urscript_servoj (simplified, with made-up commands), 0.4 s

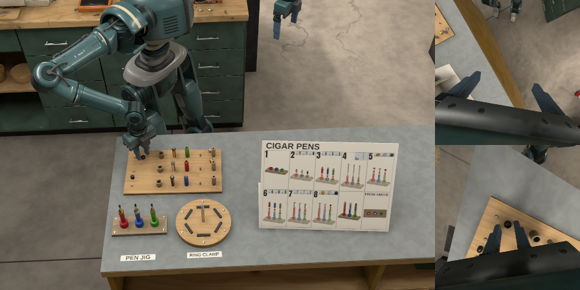R joints 80 99 -120 131 -117 60 -127, 226 -388 36, 0 0 -100, 23 97 0, 27. L joints 120 32 -101 87 -65 97 -126, 479 149 375, 0 0 -100, 0 100 0, 110. Torso joints 490. Base. Camera 1190 -1234 1441, -40 54 -74, 81 58 -1
right: servoj([1.3973, 1.7279, -2.0901, 2.2951, -2.0496, 1.0526, -2.2211])
right: rq_move(192)
left: servoj([2.0967, 0.5605, -1.7646, 1.5110, -1.1345, 1.6906, -2.2065])
left: rq_move(0)
set_torso([0.490])
set_base([0.000, 0.000, 0.0000])

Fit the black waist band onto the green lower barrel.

right: servoj([1.3791, 1.7027, -2.1098, 2.2762, -2.0742, 1.0190, -2.1998])
